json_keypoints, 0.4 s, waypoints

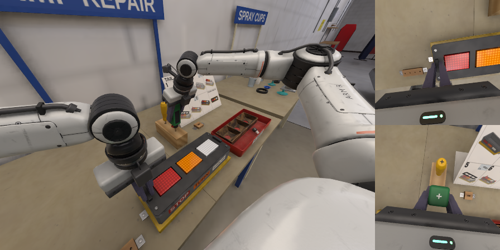R 578 -273 151, 38 5 -92, 13 -99 0, 42. L 343 -49 108, 3 0 -100, 15 -99 0, 11. Base. Camera 141 -49 475, 65 -45 -61, -57 -82 0
{"right": {"points": [532.1, -279.4, 262.1, 574.4, -242.8, 151.5, 582.2, -304.1, 151.5]}, "left": {"points": [339.1, -48.9, 227.9, 345.0, -64.0, 108.0, 340.3, -33.2, 107.9]}, "base": [0.0, 0.0, 0.000]}

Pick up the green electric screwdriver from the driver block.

{"right": {"points": [532.1, -279.4, 262.1, 574.9, -247.3, 151.5, 581.6, -299.6, 151.4]}, "left": {"points": [340.1, -48.4, 224.7, 345.2, -58.8, 104.8, 342.2, -39.0, 104.7]}, "base": [0.2, -0.1, 0.000]}
